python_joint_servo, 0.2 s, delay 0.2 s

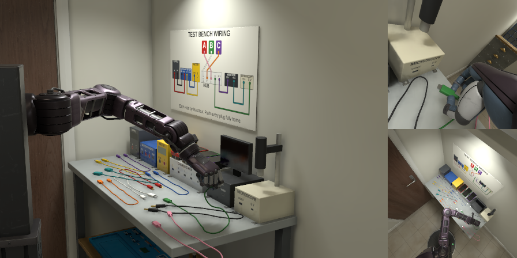R joints 91 24 108 112 -74 -32 0, 129 -602 98, 8 -16 -98, -77 -63 4, 2, tips 14 28 89, 16 47 90, 5 38 52, -8 35 47, -18 35 43. Torso joints 642. Base. Camera -1078 -226 523, 95 -25 -19, -26 -97 0
arm.servo_j([1.594, 0.411, 1.888, 1.961, -1.283, -0.565, 0.006])
arm.gripper.move(0.002)
arm.move_thumb(0.014, 0.028, 0.089)
arm.move_index(0.016, 0.047, 0.090)
arm.move_middle(0.005, 0.038, 0.052)
arm.move_ring(-0.008, 0.035, 0.047)
arm.move_little(-0.018, 0.035, 0.043)
torso.move(0.642)
base.move(0.000, 0.000, 0.000)

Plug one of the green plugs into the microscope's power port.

arm.servo_j([1.568, 0.517, 1.902, 1.838, -1.664, -0.543, 0.575])
arm.gripper.move(0.000)
arm.move_thumb(0.017, 0.045, 0.080)
arm.move_index(0.019, 0.032, 0.080)
torso.move(0.645)
